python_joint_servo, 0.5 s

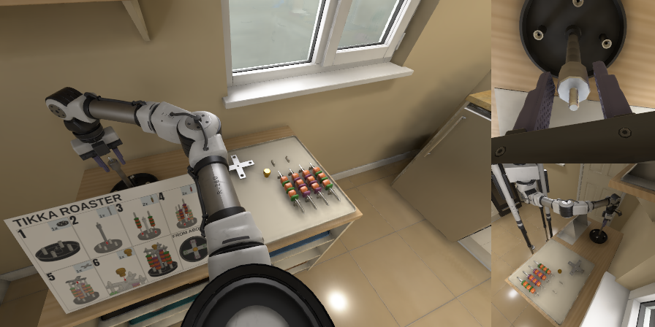R joints -20 97 -90 67 96 -93 -143, 617 512 183, 0 0 -100, 76 -64 0, 40. Torso joints 665. Base. Head 8 47. Camera 249 11 656, 67 10 -73, 14 -99 0
arm.servo_j([-0.348, 1.685, -1.568, 1.168, 1.675, -1.622, -2.492])
arm.gripper.move(0.040)
torso.move(0.665)
base.move(0.000, 0.000, 0.000)
head.move(0.141, 0.822)

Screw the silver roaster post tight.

arm.servo_j([-0.348, 1.684, -1.566, 1.169, 1.673, -1.623, -2.511])
arm.gripper.move(0.000)
